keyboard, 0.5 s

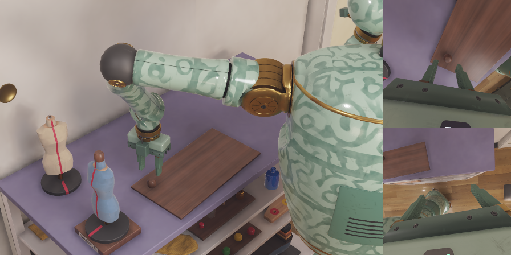R 419 850 1402, -30 92 24, 62 0 78, 110. L -115 1099 1259, 0 100 0, 90 0 -44, 43. Base. Camera 1173, 0 60 80, 100 0 0

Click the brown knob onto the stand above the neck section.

L> d1 f40 s1
